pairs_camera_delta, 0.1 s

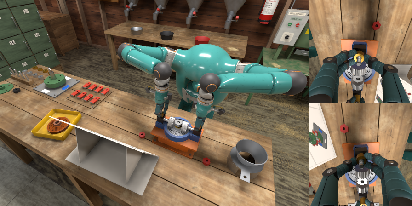R 33 49 802, 0 75 66, 44 -59 67, 14, tips 0 -16 145, 12 17 146, -12 14 146. L 201 104 738, 0 76 65, -44 59 -68, 14, tips 0 15 145, 12 -17 146, -12 -16 146. Base. Camera 726, -1 -76 -66

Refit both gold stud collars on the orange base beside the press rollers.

R: position x=+0 y=+2 z=+1 rotation rx=+0.0 ry=+0.0 rz=+0.0 grip=-14 thumb thumb_x=+0 thumb_y=+14 thumb_z=-6 index index_x=+0 index_y=-13 index_z=-5 middle middle_x=+0 middle_y=-10 middle_z=-4 | L: position x=+0 y=+2 z=+2 grip=-14 thumb thumb_x=+0 thumb_y=-14 thumb_z=-6 index index_x=+0 index_y=+13 index_z=-4 middle middle_x=+0 middle_y=+12 middle_z=-4 | base forward=+0 left=+0 turn_left=+0.0
